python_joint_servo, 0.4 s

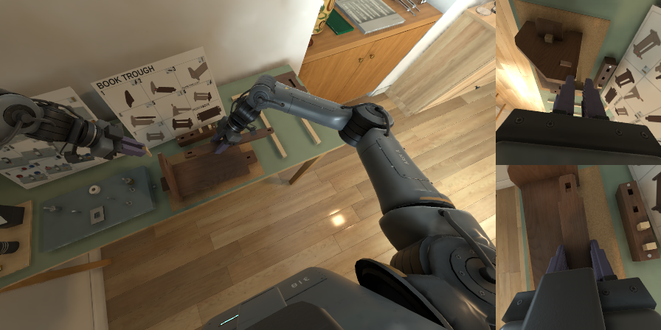R joints 67 33 -73 85 -62 8 48, 543 -28 111, 2 66 -75, 100 -3 0, 40. L joints 102 41 -104 79 -70 30 43, 575 212 210, -2 -41 -91, 100 -1 -2, 17. Torso joints 415. Base. Camera 211 -22 702, 33 -14 -93, -39 -92 0
right.servo_j([1.176, 0.569, -1.272, 1.480, -1.074, 0.138, 0.839])
right.gripper.move(0.040)
left.servo_j([1.784, 0.714, -1.814, 1.387, -1.228, 0.516, 0.745])
left.gripper.move(0.017)
torso.move(0.415)
base.move(0.000, 0.000, 0.000)

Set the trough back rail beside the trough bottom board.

right.servo_j([1.181, 0.464, -1.281, 1.453, -1.059, 0.079, 0.891])
right.gripper.move(0.030)
left.servo_j([1.751, 0.755, -1.789, 1.502, -1.222, 0.487, 0.822])
left.gripper.move(0.000)
torso.move(0.417)
